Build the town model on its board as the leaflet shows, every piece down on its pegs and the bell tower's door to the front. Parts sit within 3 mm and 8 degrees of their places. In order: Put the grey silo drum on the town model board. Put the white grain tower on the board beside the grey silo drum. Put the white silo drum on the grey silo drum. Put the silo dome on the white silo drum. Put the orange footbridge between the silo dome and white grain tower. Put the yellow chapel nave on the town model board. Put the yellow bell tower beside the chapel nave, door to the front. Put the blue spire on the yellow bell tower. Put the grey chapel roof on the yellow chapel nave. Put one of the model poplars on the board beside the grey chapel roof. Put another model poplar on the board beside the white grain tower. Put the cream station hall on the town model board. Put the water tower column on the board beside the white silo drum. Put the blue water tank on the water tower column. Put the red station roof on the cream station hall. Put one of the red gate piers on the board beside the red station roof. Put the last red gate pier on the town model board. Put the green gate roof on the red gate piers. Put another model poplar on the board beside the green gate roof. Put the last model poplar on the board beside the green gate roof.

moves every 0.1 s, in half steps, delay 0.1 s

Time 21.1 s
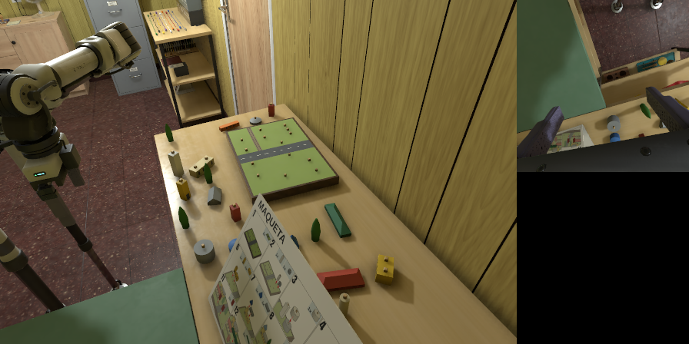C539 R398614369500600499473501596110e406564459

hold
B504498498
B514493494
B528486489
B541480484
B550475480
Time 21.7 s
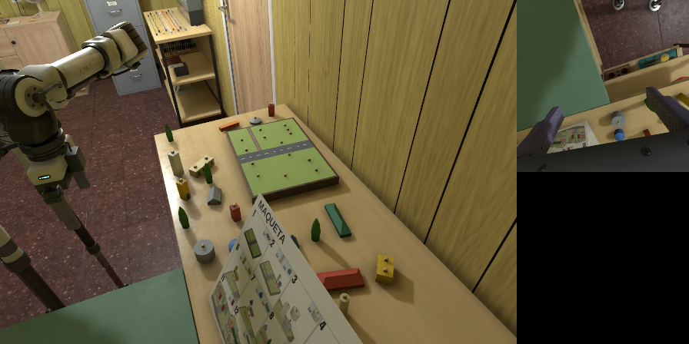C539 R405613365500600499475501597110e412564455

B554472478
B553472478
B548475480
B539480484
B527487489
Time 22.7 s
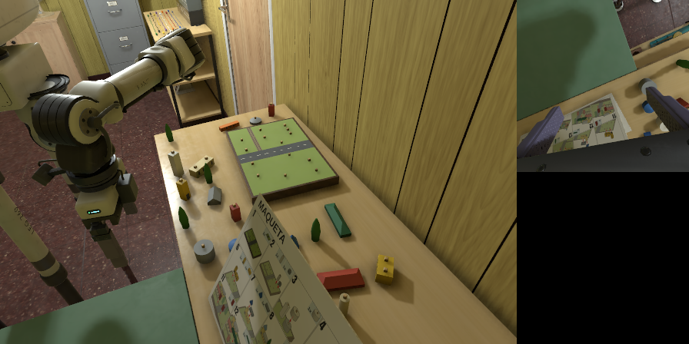C539 R433613345500600499484501599110e451564433

hold
hold
R507514512500500500460
R514534527500498500500
R525560549500496500500
R534578564500494500500
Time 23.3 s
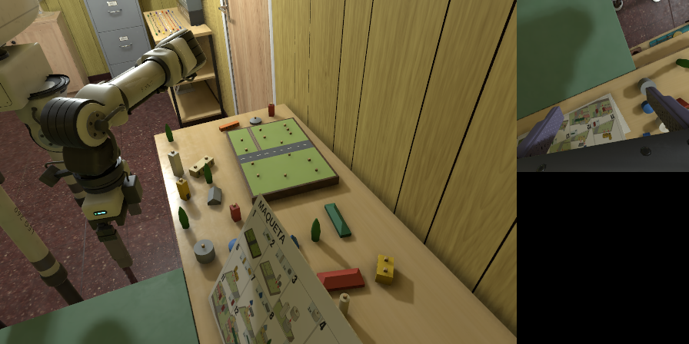C539 R434617347500600499483501599110e451566436

R540590576500494500500
R543596580500494500500
R543598582500492500500
R541596580500492500500
R540594576500494500500
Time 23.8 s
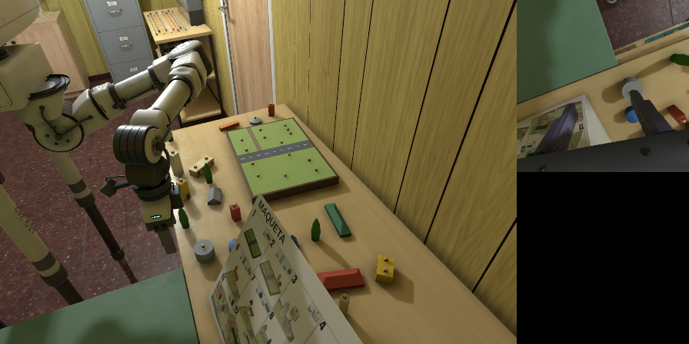C539 R444640366500600499478501597070e450579456

R536590568500494500500
R525574549
R514554527
R507528512
hold
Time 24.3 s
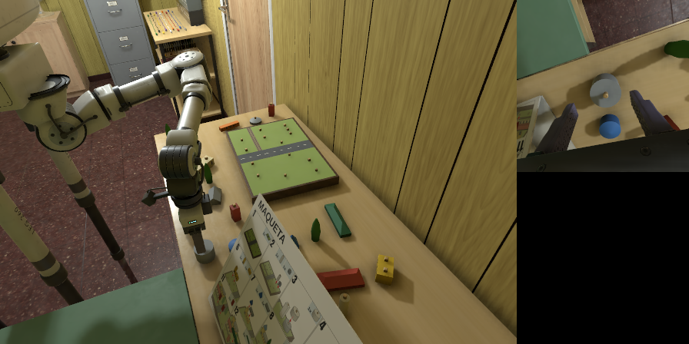C539 R452661381500600499474501596070e446590470

hold
hold
hold
R500512500
R500526500
R500542500
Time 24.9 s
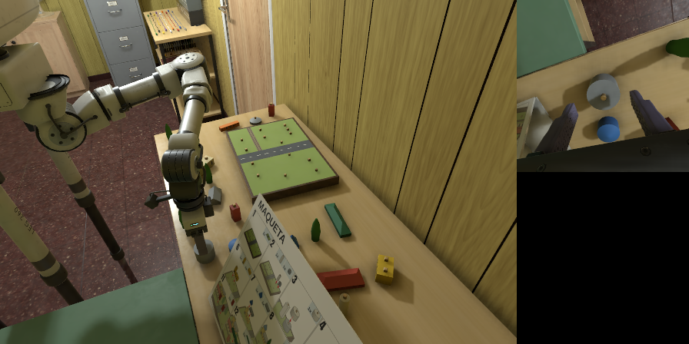C539 R452664381500600499474501597070e446591470

R500548500
R500544500
R498534500500498500460
R500518500502498500460
R500506500500500500460
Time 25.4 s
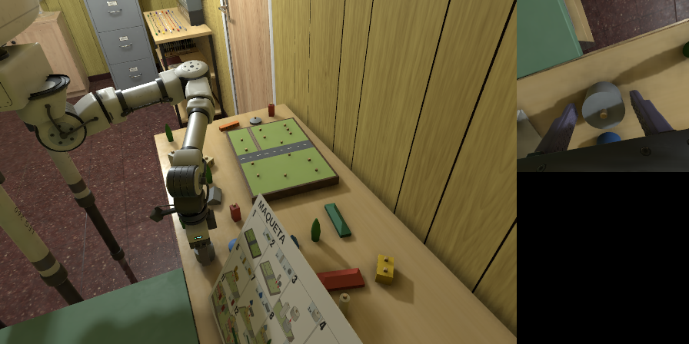C539 R452673381500600500473500596070e447596469

hold
R500500500500500500460
R500500500500500500460
R500496500500500500490
R500478500500500500490
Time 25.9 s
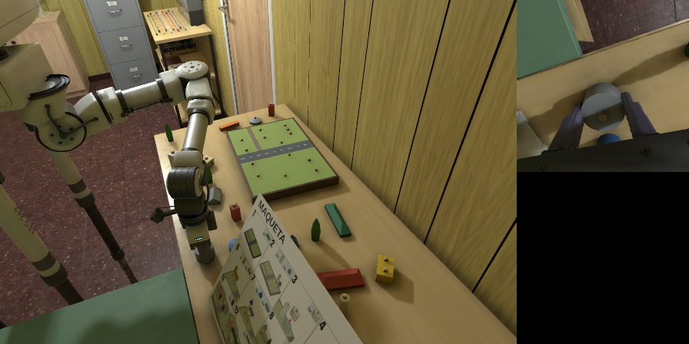C539 R452673381500600500473500596048e447596469

R506454504500500500490
R527440513500498500500
R556436525500496500500
R588450539500494500500
R613468554500492500500
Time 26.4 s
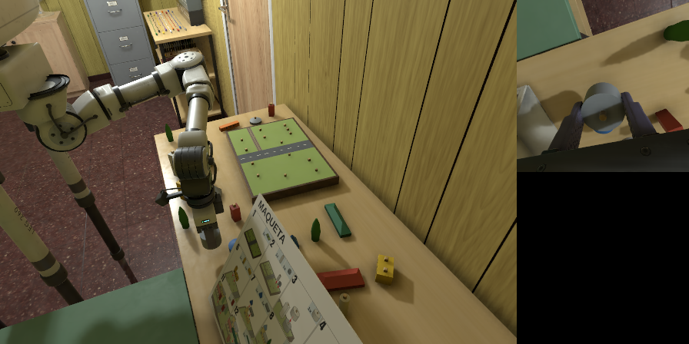C539 R460661384500600499472501596048e445590472

R624486565500490500500
R622494571500488500500
R619498577502488500500
R615498582502488498500
R611498588500488498500
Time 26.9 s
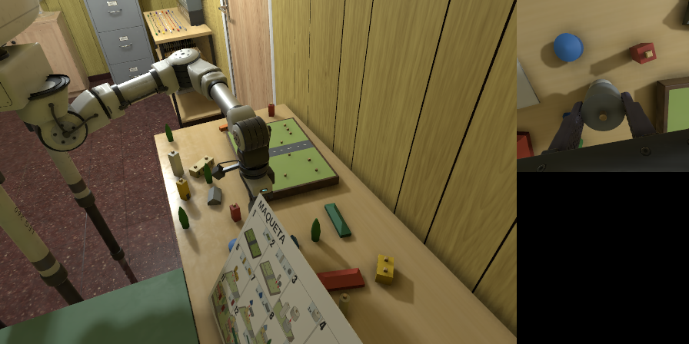C539 R490657402499600500463500593048e442589477

R608500594500488498500
R602500600500488498500
R596500605502490500500
R592500609502490500500
R586500611502490498500
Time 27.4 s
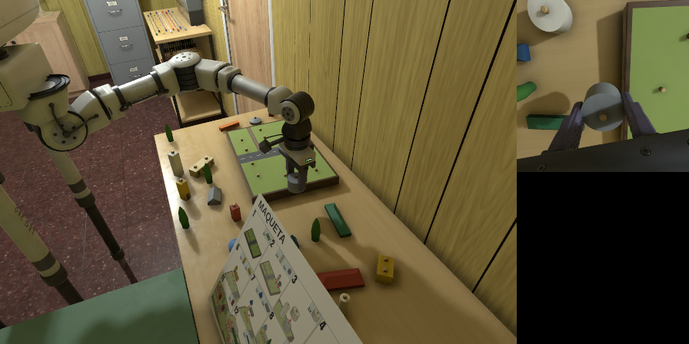C539 R519657431499600499453500588048e442592477

R574502608502492498500
R562506597500494498500
R542516568500496500500
R522524537
R509518514
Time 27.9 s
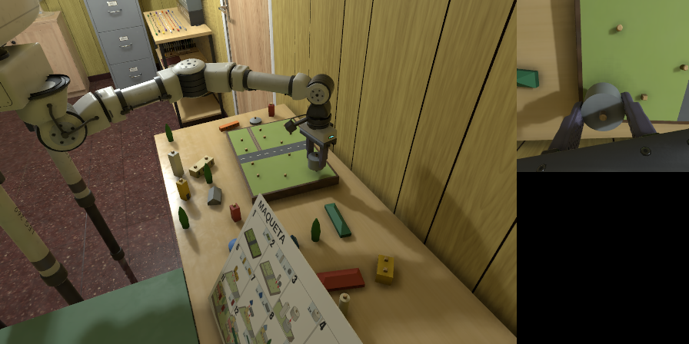C539 R532659451499600499448501586048e445595474

R502508502502500498500
hold
hold
R500504504
R498510506
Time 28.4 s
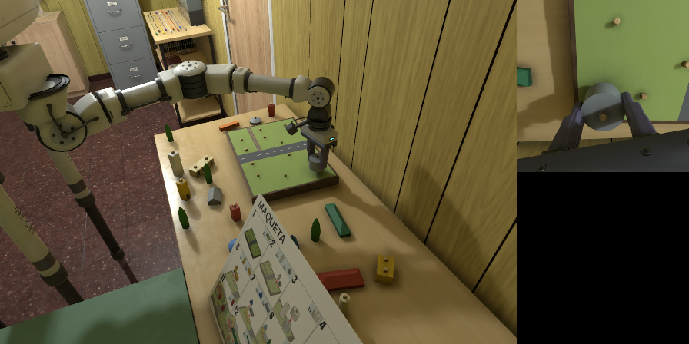C539 R533661452500600500449500586048e445596473

R498514504
R500512502
R500510500
R500512500
R500512500
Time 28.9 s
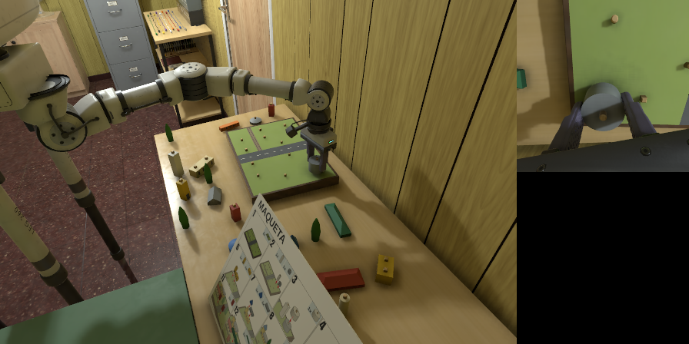C539 R533664453500600500449500586048e445598474

R500512500
hold
R500504500
hold
hold
R500504500500500500516
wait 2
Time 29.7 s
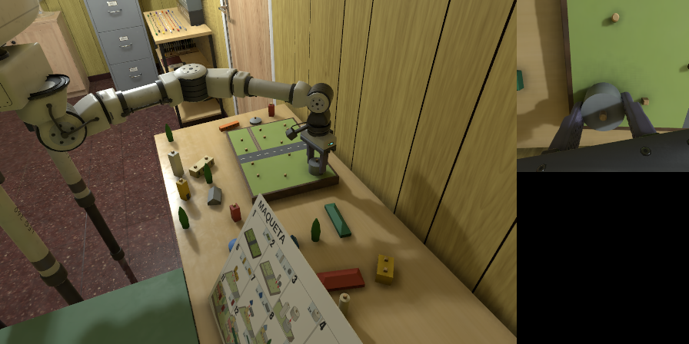C539 R533665453500600500449500586048e445599473

hold
hold
hold
R500488500
R500470500
R488450501500498500500
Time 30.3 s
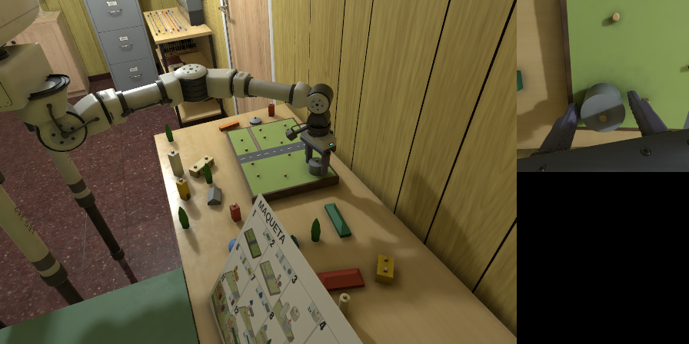C539 R533664453500600500449500586064e445598474

R466436504500496500500
R434438510498494502482
R403452516498490504500
R379470517496488504500
R369482517496486506500
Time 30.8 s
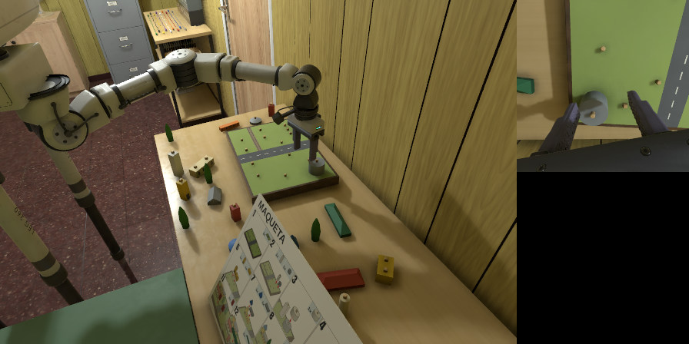C539 R520651454500600499445500583064e436590485

R367490518494484506500
R367494518494484508500
R367494518494484506500
R367494518494484506500
R367494518494482506500
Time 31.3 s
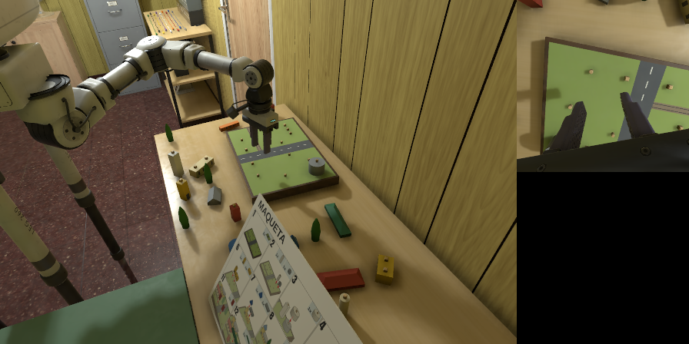C539 R487648459496600495434501575046e410585505

R367492518494482508500
R367492518494484508500
R367492518494484506500
R367494518494484504500
R367494518494486504500
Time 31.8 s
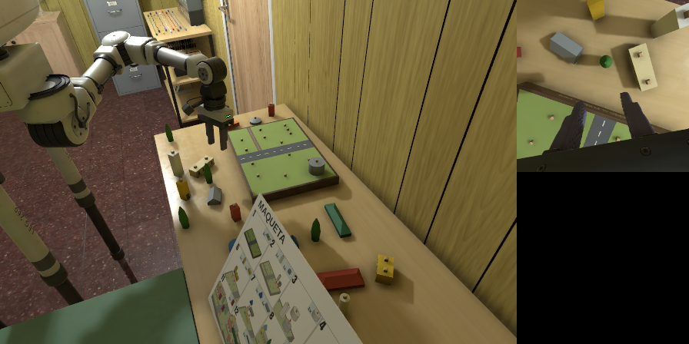C539 R450646464493599490423501563046e372583515

R371496517494488506500
R379498515496490504500
R402506512496492504500
R436516508
R468518504498498502500
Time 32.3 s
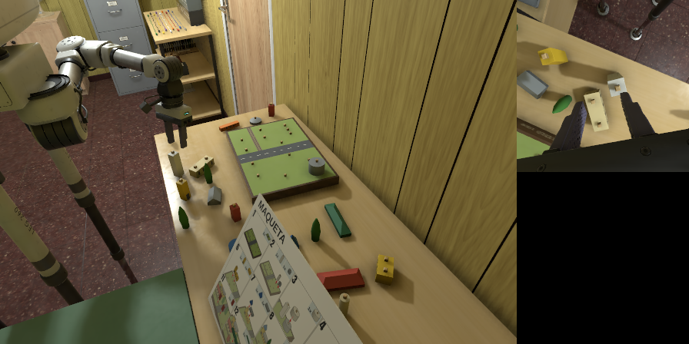C539 R422646467492599486417501556046e345584512

R488512503
hold
R500500500
hold
R500510500
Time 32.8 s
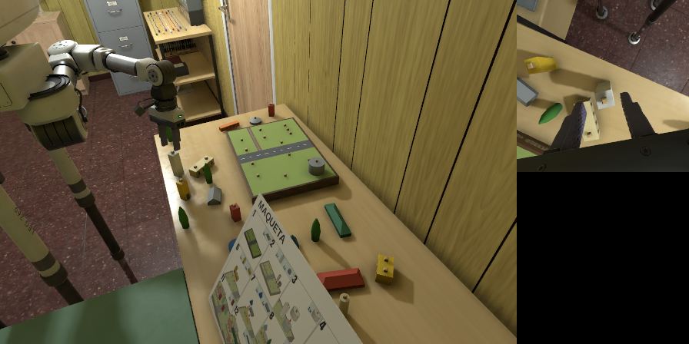C539 R418649468491598485417501555046e340586511

R498530500500498500500
R498554500500496500500
R500576500
R500580500
R500566500
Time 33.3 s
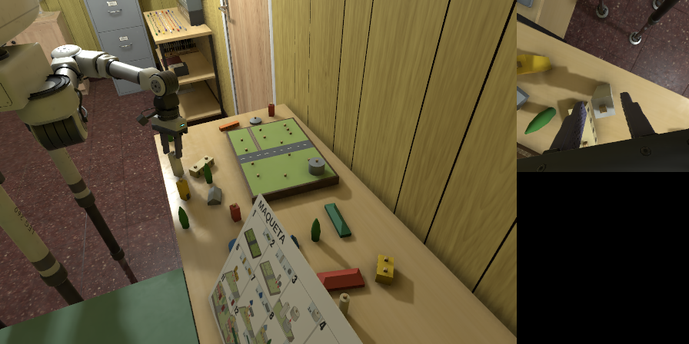C539 R418659468491598485416500554046e341591512

R500542500500500500460
R500520500500500500460
R500504500500500500460
hold
R500498500500500500463
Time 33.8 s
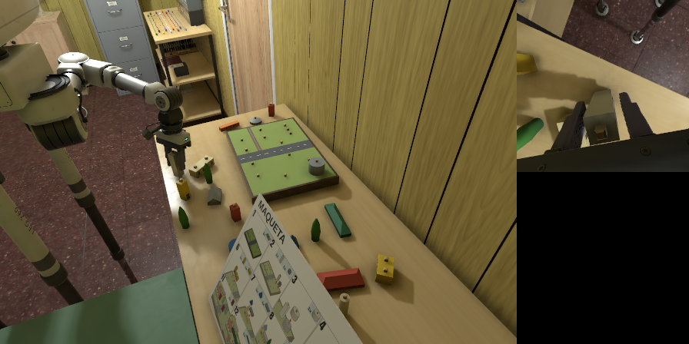C539 R418669468491598485416500554036e342596513

R500500500
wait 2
R500488500
R500466500
R516446501502496500500
R544436500500490500500
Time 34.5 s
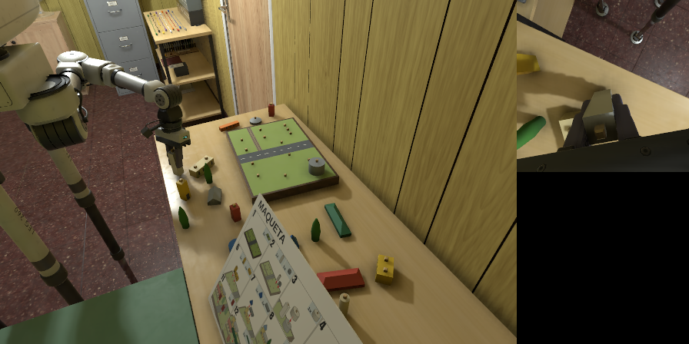C539 R418664468491598485416500554025e342592513

R580442499500484500500
R614460500500476500500
R636478496500472500500
R644490496500468500500
R646496498500466498500
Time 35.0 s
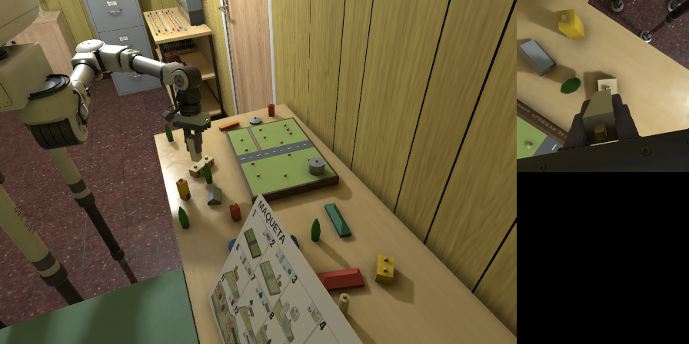C539 R440653467493598484408500539025e363588516

R646500498500464498500
R644500498502464498500
R644500498502462498500
R646500498502462498500
R646500498500464498500
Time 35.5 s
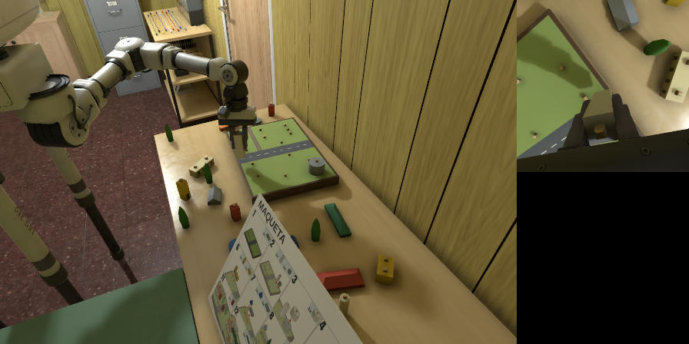C539 R477652467498598482400500509025e395588512

R646500498502466498500
R646500500502468498500
R640500500502472500500
R628502501502476500500
R600510500502482498500
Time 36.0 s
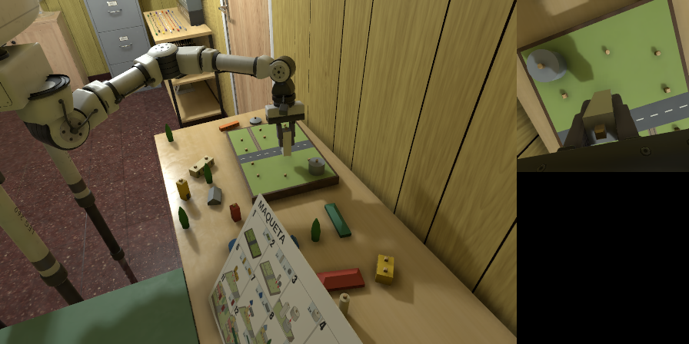C539 R517652466503598482402499479025e430591492

R562522502
R530524504502496498500
hold
hold
hold
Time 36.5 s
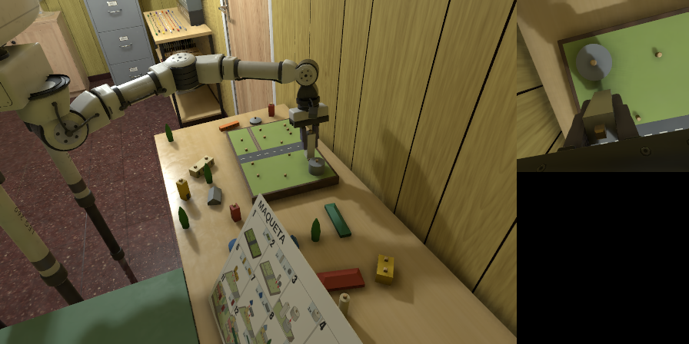C539 R529655466505599484404500472025e436594485

hold
hold
hold
R498500502
hold
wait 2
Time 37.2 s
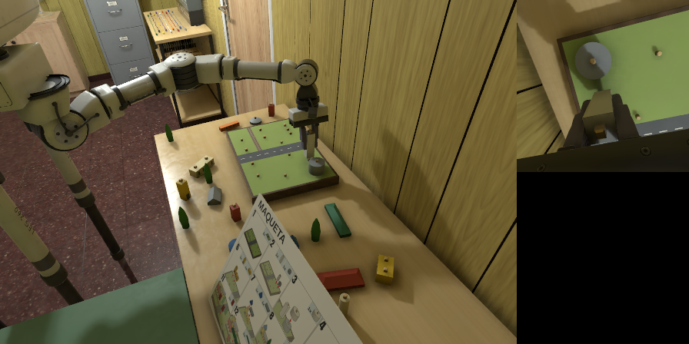C539 R529655466505599484404500472025e436594485

R502508500498500498500
R502514500
R502516500498500498500
R500512500
R500512500
R500512500
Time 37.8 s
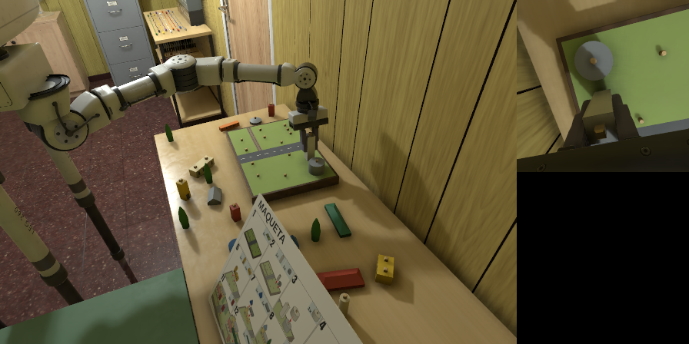C539 R529658466506598482404501472025e436596486

R500514500
R500512500
hold
R500506500
hold
